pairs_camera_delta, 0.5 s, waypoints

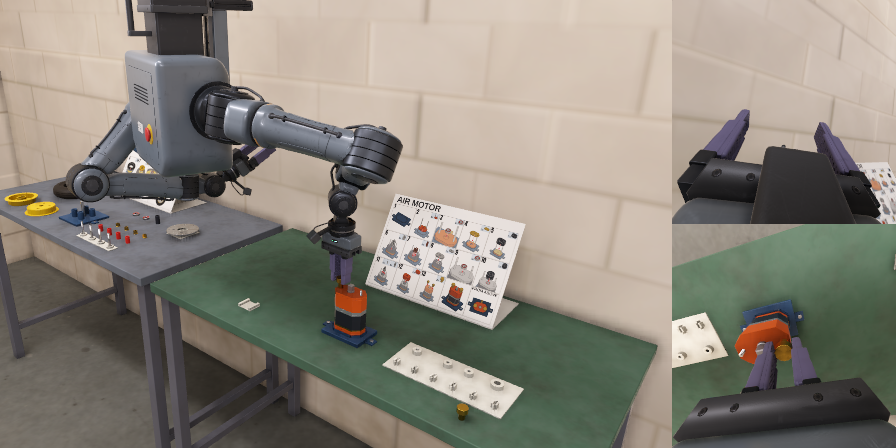R 12 137 1451, -2 94 35, -74 -24 62, 24. L -231 -252 1795, 74 -62 25, 52 31 -80, 94. Base. Camera 1640, 2 -94 -35

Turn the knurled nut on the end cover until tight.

R: position x=+2 y=-1 z=+0 rotation rx=-0.6 ry=+28.5 rz=+10.8 grip=-24 | L: position x=+0 y=+0 z=+0 | base forward=+1 left=+0 turn_left=+0.0
